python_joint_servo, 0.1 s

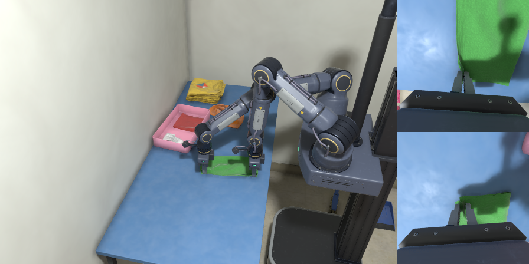R joints -27 99 -5 28 -16 63 29, 585 117 14, 1 -2 -100, 13 -99 2, 14. L joints -28 69 -20 115 22 6 5, 358 84 14, -3 -4 -100, 13 -99 4, 5. Torso joints 591. Base. Camera 246 1287 1159, 24 -76 -60, -96 -27 -3
right.servo_j([-0.473, 1.736, -0.084, 0.493, -0.280, 1.096, 0.504])
right.gripper.move(0.014)
left.servo_j([-0.491, 1.199, -0.345, 2.001, 0.387, 0.100, 0.084])
left.gripper.move(0.005)
torso.move(0.591)
base.move(0.000, 0.000, 0.000)

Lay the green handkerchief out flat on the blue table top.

right.servo_j([-0.476, 1.755, -0.088, 0.466, -0.283, 1.115, 0.507])
right.gripper.move(0.011)
left.servo_j([-0.487, 1.206, -0.342, 1.995, 0.387, 0.100, 0.083])
left.gripper.move(0.007)
